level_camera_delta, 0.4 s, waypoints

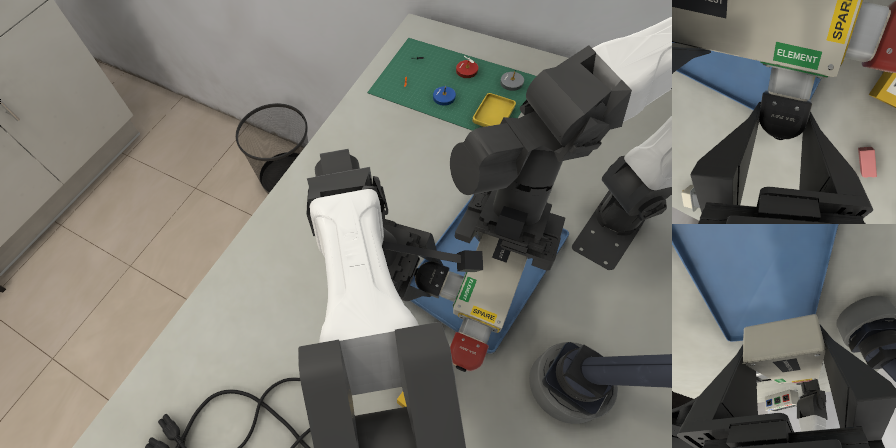R 179 606 307, -12 94 -32, 88 -5 -46, 66. L 68 617 263, 41 91 11, -42 29 -86, 45. Camera 1512, -9 86 50, 99 11 0

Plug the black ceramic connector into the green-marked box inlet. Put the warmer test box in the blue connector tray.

R500500500500501499490 L500500500499500500511
